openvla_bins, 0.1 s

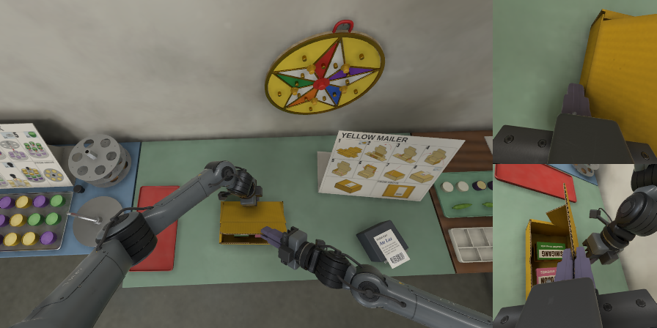R 61 207 710, -71 -22 67, 1 -95 -31, 6. L 34 132 918, 26 35 90, 0 93 -36, 0. Base. Head 0 69. Camera 977, 0 -36 -93

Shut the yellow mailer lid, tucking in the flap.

128 128 128 130 128 128 0 128 128 128 128 128 128 0 128 128 128 128 128
